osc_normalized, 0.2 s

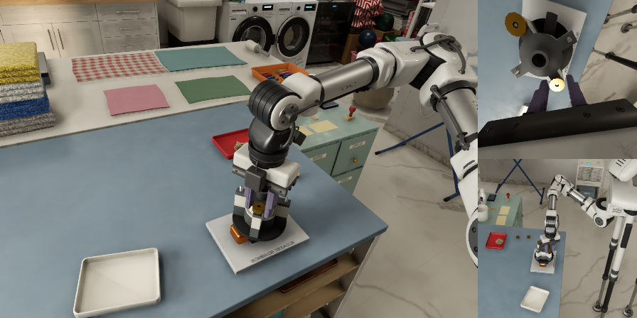R 547 215 142, 0 0 -100, -86 -50 0, 33. Base. Camera 189 476 582, 70 -40 -60, -45 -89 7

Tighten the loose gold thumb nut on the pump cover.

[-0.002, 0.000, 0.001, 0.005, 0.005, 0.491, 0.40, 0.000, 0.000, 0.000]
